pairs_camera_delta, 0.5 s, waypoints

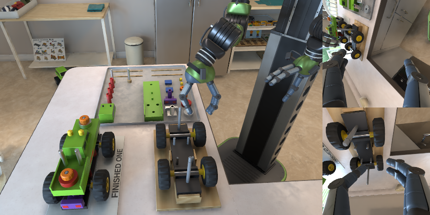R 122 6 723, 3 96 26, 100 -5 5, 45, tips 0 -31 145, 12 31 146, -12 31 146. L 424 -64 822, -65 70 28, 68 39 62, 126, tips 0 75 145, 12 -74 147, -12 -74 147. Base. Camera 1567, 0 -78 -63

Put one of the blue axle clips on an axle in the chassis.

R: position x=-38 y=-121 z=+162 rotation rx=+11.0 ry=-0.2 rz=+1.0 grip=-1 thumb thumb_x=+0 thumb_y=+1 thumb_z=+0 index index_x=+0 index_y=+0 index_z=+0 middle middle_x=+0 middle_y=-1 middle_z=+0 | L: position x=+0 y=+0 z=+0 rotation rx=+0.0 ry=+0.0 rz=-0.1 | base forward=+0 left=+0 turn_left=+0.0
